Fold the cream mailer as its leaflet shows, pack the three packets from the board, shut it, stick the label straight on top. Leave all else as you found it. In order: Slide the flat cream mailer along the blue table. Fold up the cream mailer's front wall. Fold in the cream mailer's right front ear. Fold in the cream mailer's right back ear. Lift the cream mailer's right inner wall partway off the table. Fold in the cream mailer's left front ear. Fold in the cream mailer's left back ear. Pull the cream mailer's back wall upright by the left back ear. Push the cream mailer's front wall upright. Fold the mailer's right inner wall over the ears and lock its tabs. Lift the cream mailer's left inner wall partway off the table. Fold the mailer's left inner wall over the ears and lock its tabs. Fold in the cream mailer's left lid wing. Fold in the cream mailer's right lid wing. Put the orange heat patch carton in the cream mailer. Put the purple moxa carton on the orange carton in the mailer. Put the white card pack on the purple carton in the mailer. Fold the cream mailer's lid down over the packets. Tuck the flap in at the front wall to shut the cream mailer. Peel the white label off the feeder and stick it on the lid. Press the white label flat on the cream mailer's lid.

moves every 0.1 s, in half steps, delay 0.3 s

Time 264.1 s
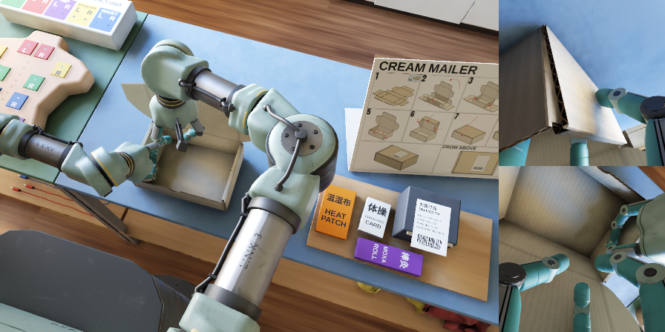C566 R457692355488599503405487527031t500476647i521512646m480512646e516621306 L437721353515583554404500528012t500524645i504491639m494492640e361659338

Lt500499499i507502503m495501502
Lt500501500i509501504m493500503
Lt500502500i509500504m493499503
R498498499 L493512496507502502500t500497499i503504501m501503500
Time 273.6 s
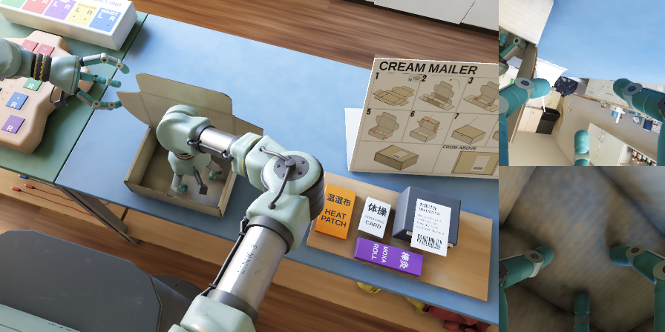C566 R465727343500600501401500512065t500458646i536520646m465520646e516642302 L422696390587549507457568560074t500545647i539477647m462478647e329655330

Ri500502502
hold
Ri500502502m498503502 Li499499500
Rm497503502 L500500494
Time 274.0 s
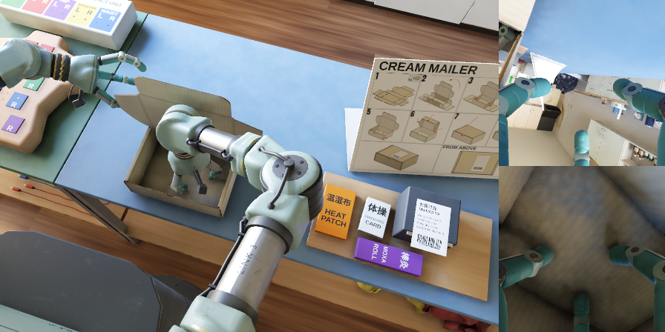C566 R465727344500600500401500512066t500458646i536520646m465519646e516642302 L430697391588547509458567561073t500545647i539478647m462478647e335657332

L488498474
Rt500503500i500503502 L476498449500500500500
L472500427
Rm496504502 L478500415i501500500e431490467
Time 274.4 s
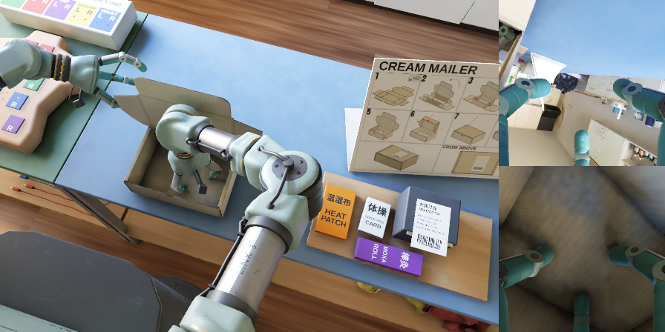C566 R465727344500600500401500512065t500458647i536520646m465519646e515642303 L430697391588547509458567561073t500545647i538477647m462478647e335657332

L498496411500496500500
L520488414500492500500i503499500
L545480428500490500500i504498500
Ri500503502 L565476445
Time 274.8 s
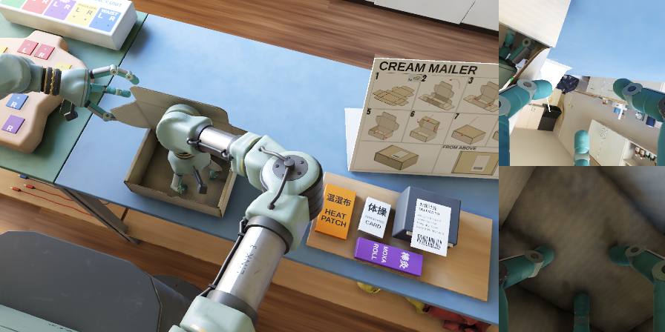C566 R465727344500600500401500512065t500458647i536520646m466520646e516642302 L426697379587547509457567560071t500545647i536479647m462478647e324655327

R503528495m495504502 L581478471499504498500i504496500
Rt500503501i500504503 L591484495499516498500i504494500
L591498518500526500500i504492500
Rm495505502 L588510536500528500500
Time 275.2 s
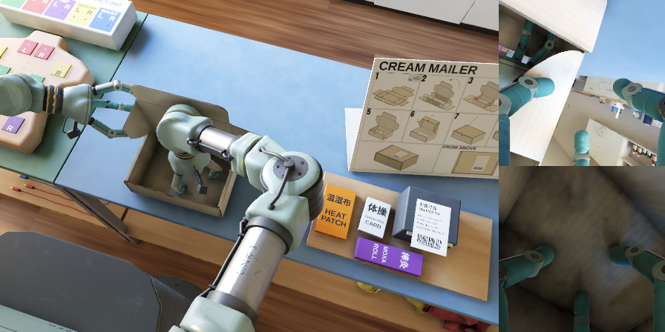C566 R465727344500600500401500512065t500458647i536520646m466520646e516642302 L432695370587548513454567559071t500545647i538482646m462478647e322652327

Rt500503500m494505502 L574516544500524500500i501495500
L555514542i499498501
L515504508500502500500e521502506
L475494472500490500500i497501501e457484490
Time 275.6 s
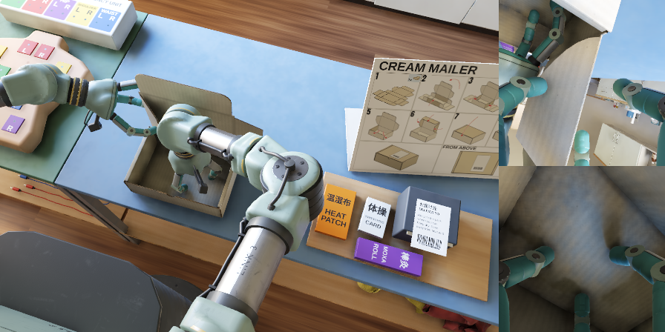C566 R465727344499600500401499512065t500459647i535520647m465520647e516642302 L446695372588548502462567564076t500545647i542475646m462478647e334655332

L437490450500478500500i496502500e407466476
Rm493504502 L413488449500474500500i496503500e390458467
Rt500502500i501503502 L401490471499482498500i496504500e400472459
Ri501503501 L396490494499496498500i496504500
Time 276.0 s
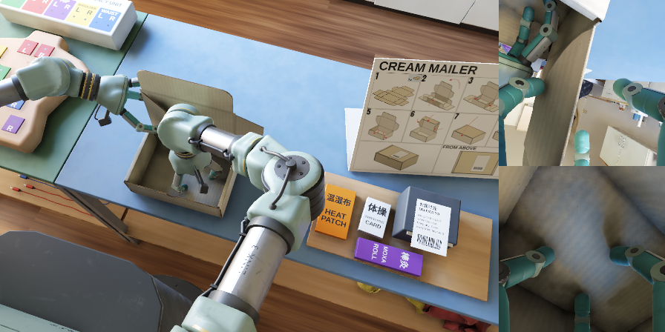C566 R465727344499600500401499512065t500460647i535521647m466521647e516642302 L448696373588548501463567565077t500545647i542473647m462478647e340657334

L389486505498508499500i498503500
Rm492505501 L389480505500516500500i500501500
L415480501500514500500
hold
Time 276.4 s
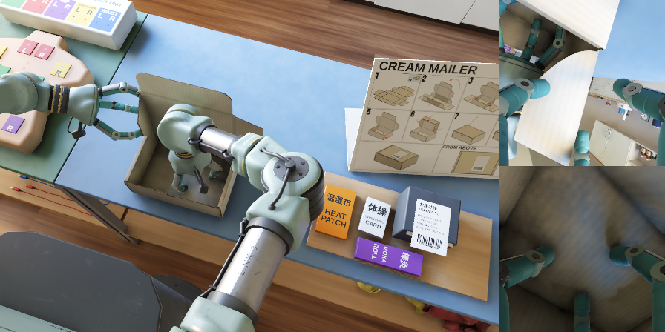C566 R465727344499600500401499512065t500459647i535521647m465520647e516642302 L433694369588547508458567561073t500545647i538477647m462478647e324652329

L481494500
Rt500502500
hold
Rm491505502
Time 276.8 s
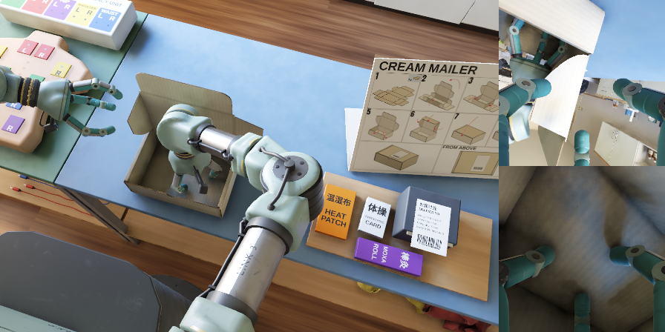C566 R465727344500600500401500512065t500459647i535521646m465520646e516642302 L420692369588547503462567564073t500545647i538478647m462478647e316651323

R502522493t500497499i505505501m488507501 L501500496499500502500
R503492491i506506501m487507501 L499502475494502514500
R507454488t500496500m486508502 L496506451488502531500
R505416484i508506502m486508502 L493506429486504542500
R507384483i502500500m497501500 L489506416484502549500e497428524
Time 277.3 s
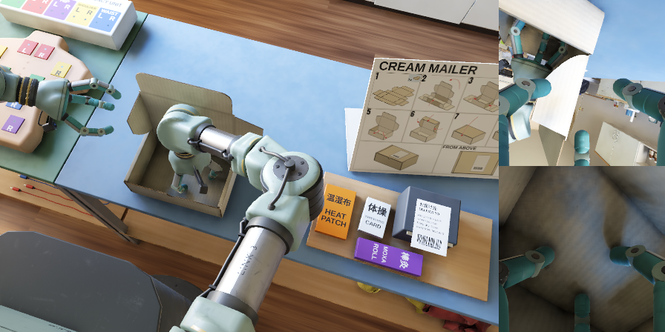C566 R465727344499600500401499511065t500459646i535521646m465520646e516642302 L419692369588548502462567564073t500545647i538478647m462478647e315651322

R516380478503500503500i499497499m506496499 L487506410484502549500e506432527
R530392476504500507500i497496499m509495499 L488508414482502551500e518442532
R554416471508498519500m507496499 L496510420482502551500
R576438467509498531500 L511510426485500553500
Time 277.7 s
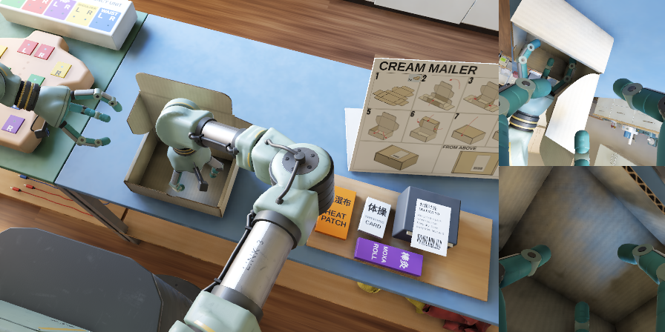C566 R466716342499600500401499511083t500455646i541526648m453527648e521632302 L418694359576565496449563559073t500545647i538478647m462478647e314640325

R597458462514496540500 L535510437489496553500
R607468461515496543500 L559508447495492552500
R610474464520494544500 L581506457501490552500
R609478473522494544500 L594504465506488553500
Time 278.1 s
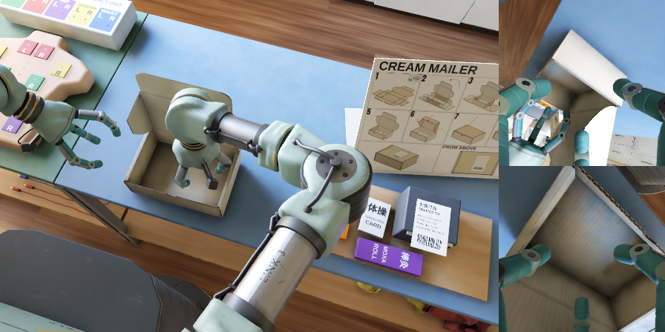C566 R472704338492600503401492511074t500455646i539523647m460523647e531627295 L417696347559580490436554555073t500545647i538478647m462478647e317635330

R606482484525496542500 L603508475507488552500
R604486498529498541500 L609512486509486550500
R601490509533500538500 L615524507509488543500
R598494518534502538500 L616534525510490539500
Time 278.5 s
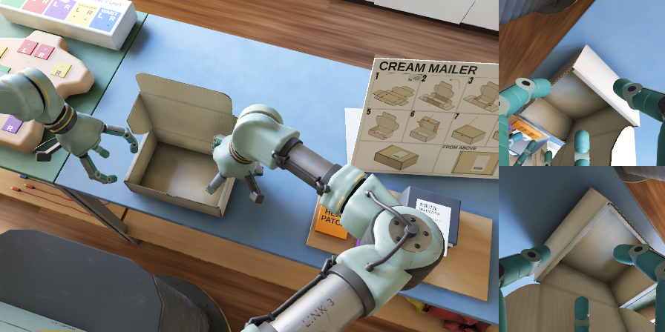C566 R488699333468594511406468506074t500455646i539523647m461523647e550631273 L426698340535593490421535551073t500545647i538478647m462478647e337629341

R594496528536502535500 L605550537509494531500
R589496538537504533500 L587564538509496522500
R577496554540504530500 L559580528507498515500
R563496571541502525500 L532592517
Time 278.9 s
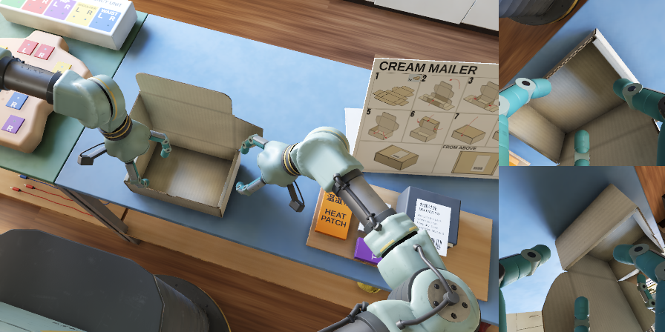C566 R503698334449582525415447499074t500455646i539523647m461523647e558637255 L443702340511599496412511547073t500545647i538478647m462478647e370623348

R544496591542502521500 L512602507
R530496606541502519500 L502602501
R505496607536502514500 L500582500
R484498599530502510500 L498558499
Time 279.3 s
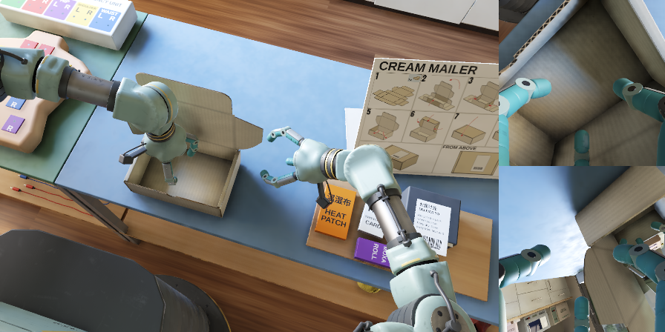C566 R516697342436566541425435488074t500455646i539523647m461523647e558644249 L455713346499600499411500546073t500545647i538478647m462478647e389629346

R457502578 L498538499
R438502558511502503500 L495530497
R447504537 L495530497
R465502521 Li500498501m498498501
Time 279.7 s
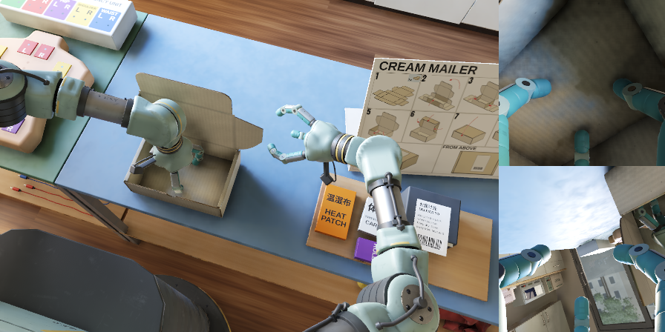C566 R519696359431550553431432475074t500455646i539523647m461523647e551653259 L456727346499600500411500546073t500545647i539478647m462478646e391640343

R484502509500500500500i500501500
R493500504
Li499497502m497497502
Ri501501500
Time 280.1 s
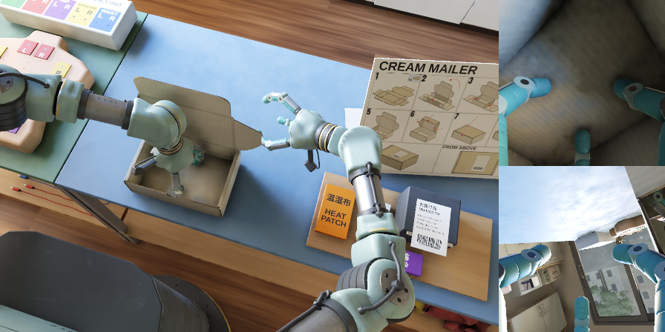C566 R511697366431547555432432472074t500455646i539522647m461523647e546657265 L456727346500600500411500546073t500545646i539479646m462479646e391640343

hold
Lm496496502
R499500502i501502500 Li499496502
Lt500499501m496496503
R497500503 Lm495495503
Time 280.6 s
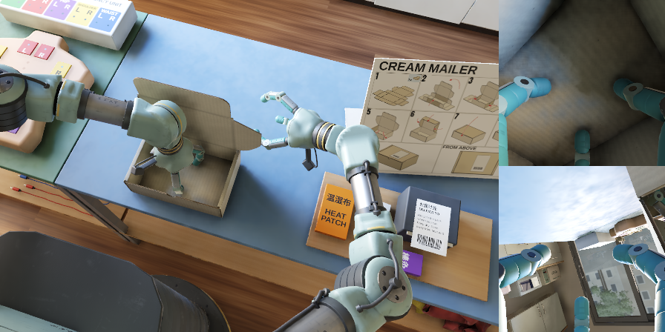C566 R510697367431547555432432472074t500455646i539522647m461523647e546657266 L456727346500600500411500545073t500545646i540479646m462479646e391640343

Li498495503
hold
Lm494495502
Li498495502
Lm493494502
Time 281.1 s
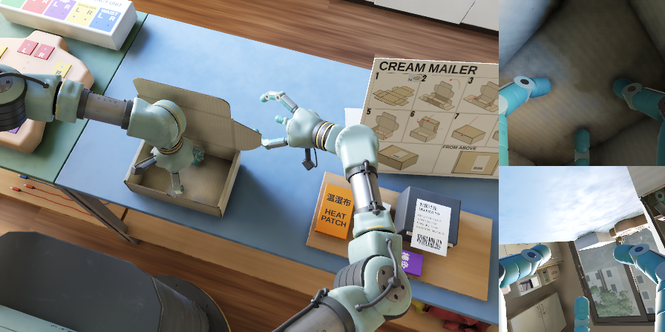C566 R510697367431547555432432472074t500455646i539523647m461523647e546657266 L456727346500600500411500546072t500545647i540479646m463479646e391640343

R498498486i500500499 Li498494502
R498498459 Lm492494502
R490500432
R479500417i501500500 Lm492493502
R463498419500502500500 Lm491493502
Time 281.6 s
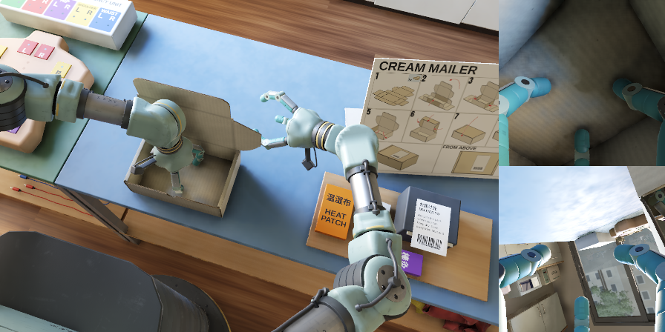C566 R510697367431547555432432472074t500455646i539523647m461523647e546657266 L456727346501600500411501546072t500545647i540478647m463479646e391640343

R446492431500506500500i502501501 Lt500501500
R429486451500510500500i503502501
R418478477500510500500 Li498493502m490492502
R416478505501502502500i503503500 Li498493501
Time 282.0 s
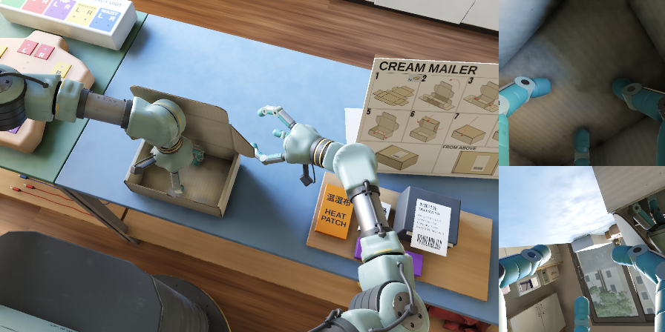C566 R508697356431547556432432473073t500455646i537521646m461523647e551657254 L456727346501600500411501546072t500544647i539478647m463478647e391640343

R418480533501490502500e480498558
R427492556499478502500i503506501 Lt500501500m489492501
R441504574498472501500i503507501 Li497493501
R455514580500474500500i502506501 Lm489491501
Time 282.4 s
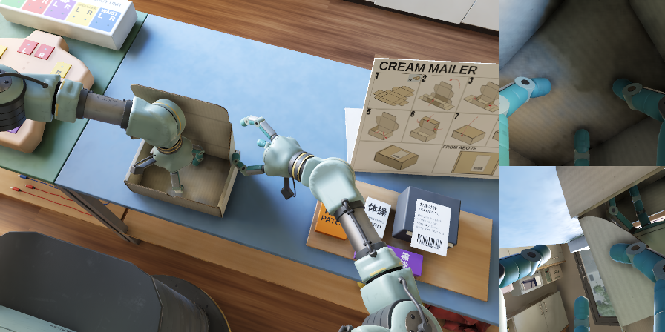C566 R496695351434547558430433475072t500455646i538519646m461523647e553655251 L456727346501600500411501546072t500545647i539478647m463479647e391641343

R471516578500480500500
R486508544500492500500i499501500 Lm488491502
R497498489500504500500
R513492440500516500500i497498500 Li497493502
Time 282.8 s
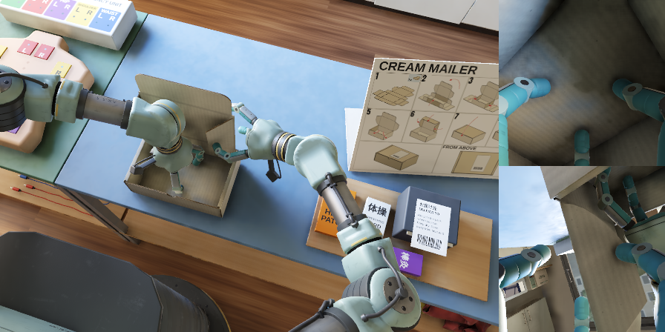C566 R486695361426547549435432466077t500455646i542526647m461523647e545659266 L456727346501600500411501546073t500544646i539478646m462478646e391641343

R532490413500526500500 Lt500502501m487491502
R555490414500524500500i496497500e560474396
R578492432500512500500e545478415
R593490442500498500500i495497499e532482434 Lt500503501
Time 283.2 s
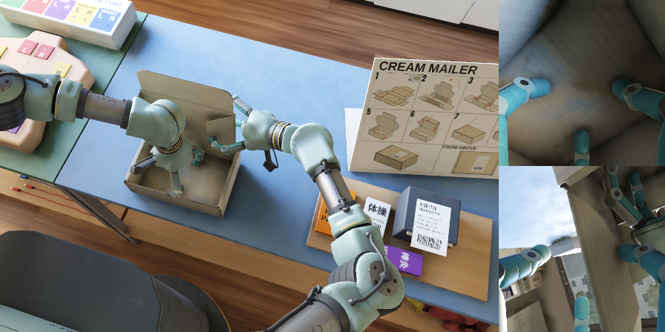C566 R486696362426547549435432467077t500455646i542526647m461523647e545659265 L456727346501600500411501546073t500544646i539477646m462478646e391640343

R604482443501486502500i493496499e526482442 Lt500503500
R591478447501484502500i492496499 Lm492494501
R558482464i498499500 Lm493495501
R526490482i501500500 Lt500498500i495499500m501501500
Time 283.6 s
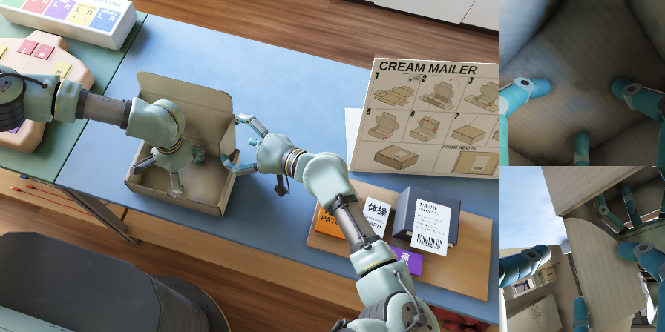C566 R496695350431547555432432473078t500455646i543525647m460522647e553655251 L456727346501600500411501546076t500544647i539478647m458475647e391641343

Ri502501500 Lt500493499i491504499m509506499
Ri502501500 Lt500487498i484508497m517510498
Lt500484497i480510496m521512497
Lt500487498i483508497m519511498
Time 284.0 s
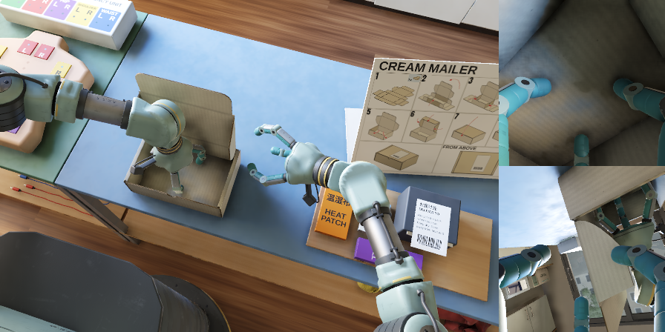C566 R507692343427547550434432468073t500455646i537522646m461523647e556653244 L456727346501600500411501546078t500545646i539478646m455474647e391641343

R500498492494500494500t500491500i508504500m493504500 L491508492t500497500i498501500m511508499
R504496478485498484500t500484500i514508500m487508500 L491470490t500502501i507496502m504504501
R510496464473498475500t500486500 L493432490t500505502i510494503m500501502
R513496452467496468500 L494394495t500506502i509495502m497499502
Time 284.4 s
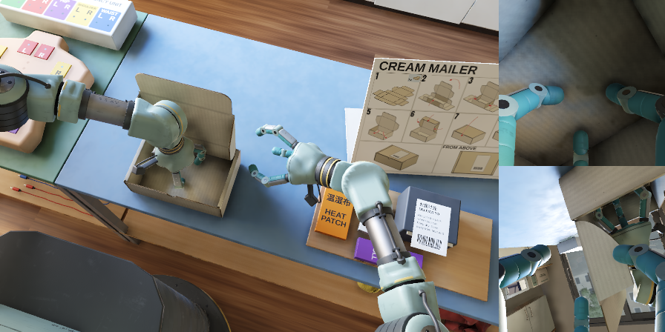C566 R508692343427547550434432468074t500455646i539523646m461523647e556652244 L456728347500600502411499546051t500535644i522487643m467479644e392641343

R515494445464496465500 L488376493499500498500t500508502i510494502m492496502
R515496447464496465500 L475386487499500496500m493496501
R511496461473498475500 L474420485
R506498479483500484500 L481454491497500497500t500501500
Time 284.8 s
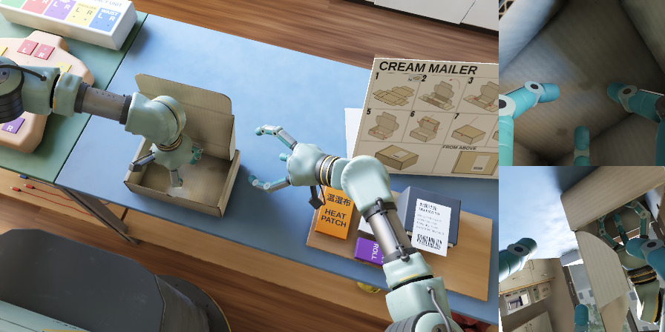C566 R509692339432559544428436474103t500440647i551530647m449530647e559647244 L456721346500600500411500546059t500539646i531482646m468481646e390635344

R501498491 L492482494
hold
hold
hold
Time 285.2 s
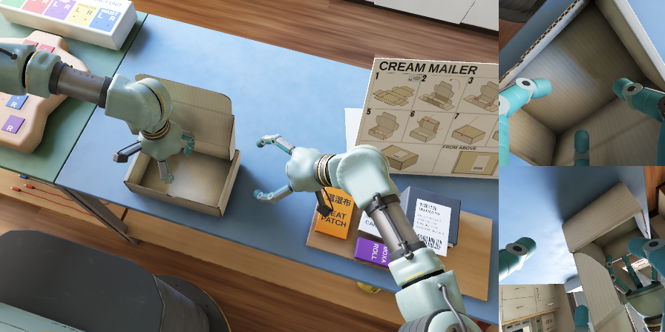C566 R511693332441574532419444483104t500440646i552530646m448530647e561640244 L453707345501600500411501546073t500545647i538478647m462478647e385625347

R496496493499500496500 L491490497
R498494486496498493500 L481480491499500496500
R503496476487498485500 L451466477497500490500
R510496465478498475500 L421456461495500483500
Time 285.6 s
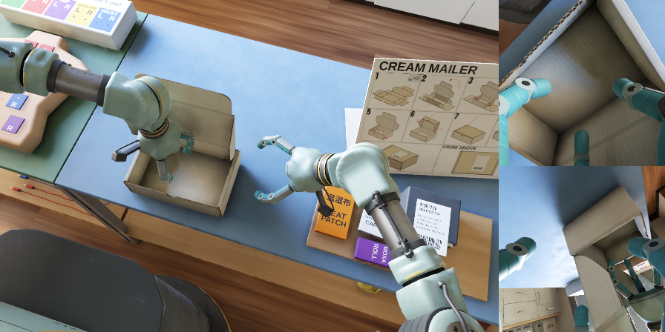C566 R512693331442576531418444484105t500440646i552530646m448530647e561639245 L453706344502600499411502546073t500545647i539478647m461478647e385625347

R518500463473496466500 L396452461492500475500
R527500465473496460500 L384454470490498467500
R537502472476496457500 L381460492488496462500
R546504478478496454500 L383466513489492455500
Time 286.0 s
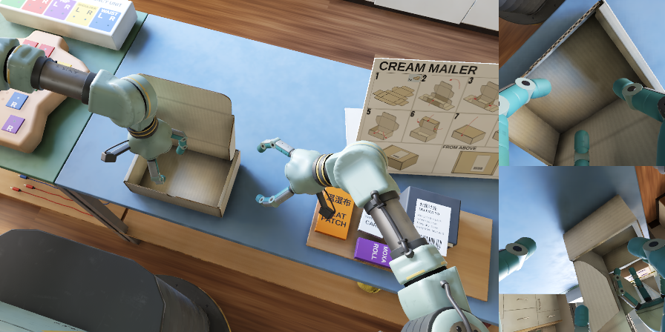C566 R513693329447580526415449486105t500440646i552530646m448530647e561637245 L448702342505600498411506546073t500545647i539478647m461478647e377622348

R551506482482494453500 L383472527488490453500
R552508484481494451500 L383472536487490452500
R555508483484492453500 L383474540489490451500
R563508481485492457500 L388474538490488455500
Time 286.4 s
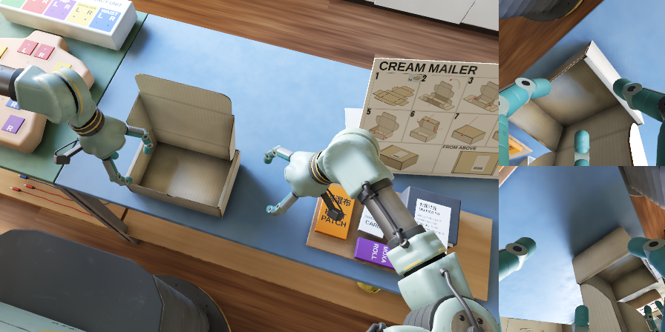C566 R519694323468594512405469490105t500440646i552530646m448530647e561632250 L428695340528596492414528542073t500545647i539478647m461478647e339625342

R581512477490490466500 L417480529494490466500
R598518472492490475500 L451486517
R605534468495490485500
R598552470498488492500
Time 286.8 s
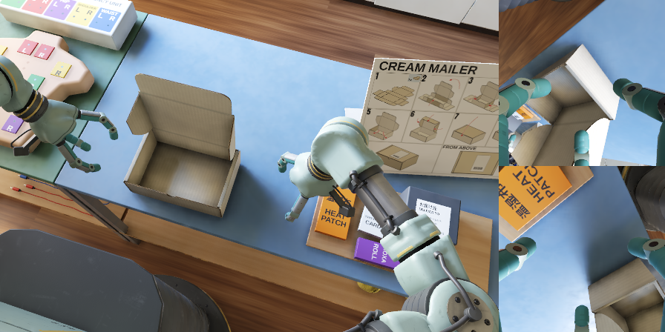C566 R528696321489599504401490488105t500440646i552530646m448530647e560629253 L413692345549587489421549536073t500545647i539478647m461478647e318629331

R570576477499490498500
R542588485500492500500
R517572493
R505542496
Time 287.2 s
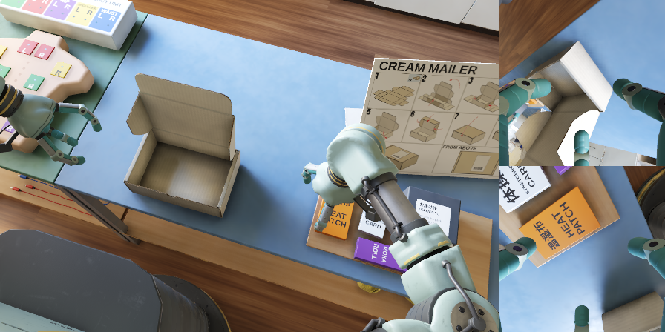C566 R545702316500600500402500482105t500440646i552530646m448530647e561632248 L408690347556582489424556533073t500545647i539478647m461478647e311630326

hold
hold
hold
hold
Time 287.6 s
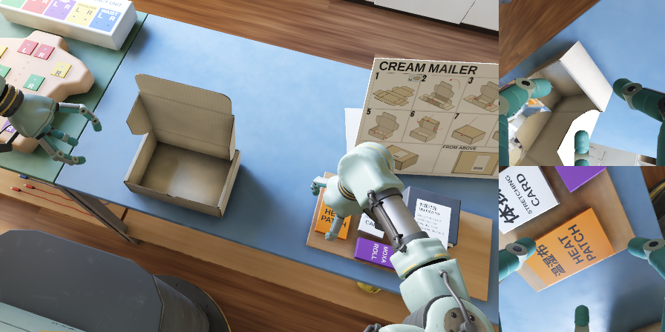C566 R548712315499600500402499479105t500440646i552530646m448530647e561636247 L408690348556582489424556533073t500545647i539478647m461478647e311630326

hold
hold
R499496496 L499498496
hold
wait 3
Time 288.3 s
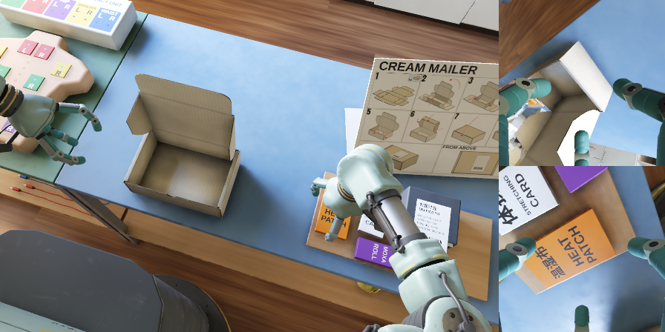C566 R548713315500600500402500479105t500440646i552530646m448530647e561636247 L408690347556582489424556533073t500545647i539478647m461478647e311630326

R501520498
R505542496500502500500
R505556496
R503556497
R501548498
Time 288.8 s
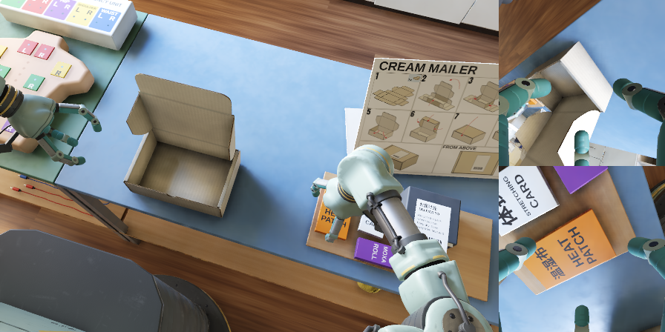C566 R549714315500600500402500479105t500440646i552530646m448530647e561636247 L408690347556582489424556533073t500545647i539478647m461478647e311630325

R501542498
R499528498
R499514498
hold
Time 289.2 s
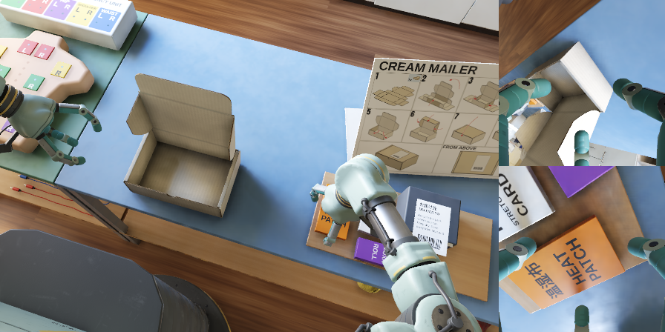C566 R549723314500600500402500480105t500440646i552530646m448530647e559640248 L408690347556582489424556533073t500545647i539478647m461478647e311630325

hold
hold
Rt500506500i496498500m504498500
Rt500514500i489494500m510494500
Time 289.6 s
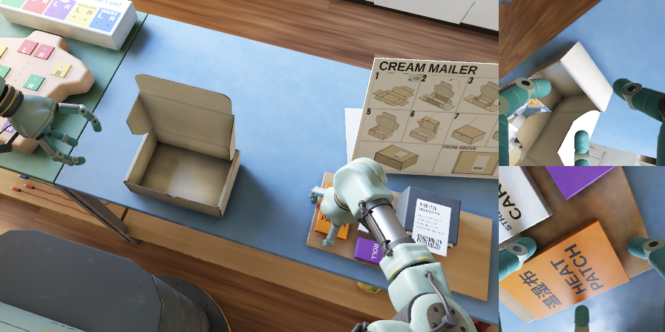C566 R549726314500600500402500480104t500440646i552530646m448530647e559642249 L408690347556582489424556533073t500545647i539478647m461478647e311630325

Ri489494500m510494500
Rt500496500i489494500m510494500
Rt500492500i498499500m501499500
Rt500498500i496498500m505496500
Rt500508500i491495499m510494499
Rt500514499i485491497m516491497
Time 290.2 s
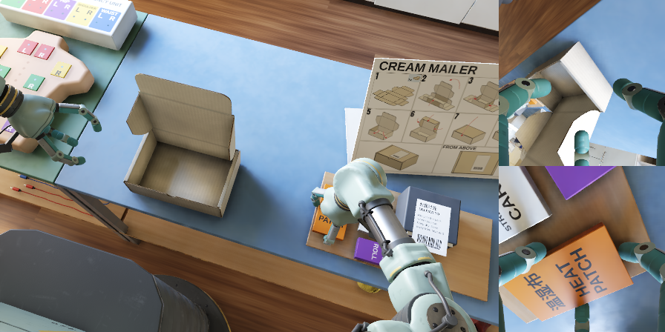C566 R549726314500600500402500480085t500449647i543525646m455526647e559642248 L408690347556582489424556533073t500545647i539478647m461478647e311630325

hold
Rt500513499i485492497m515491497
R499494498
R498480499
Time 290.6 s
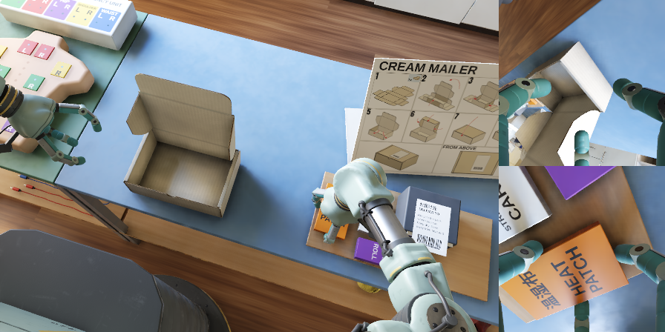C566 R549726314500600500402500480080t500447647i539522646m460523646e559642248 L408690347556582489424556533073t500545647i539478647m461478647e311630325

R499464498
R499446498
R499438498
R498450499
hold
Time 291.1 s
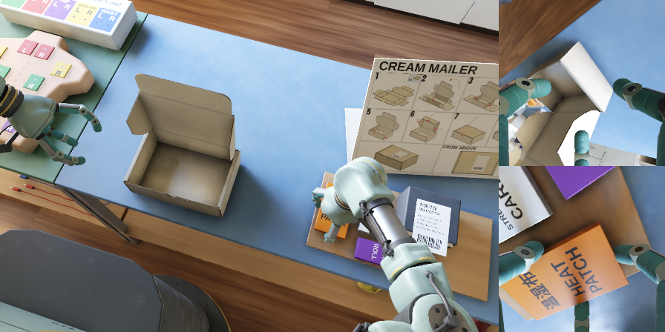C566 R549723314500600500402500480079t500448647i539522646m460523646e559640248 L408690347556582489424556533073t500545647i539478647m461478647e311630325

hold
R499494498
hold
hold
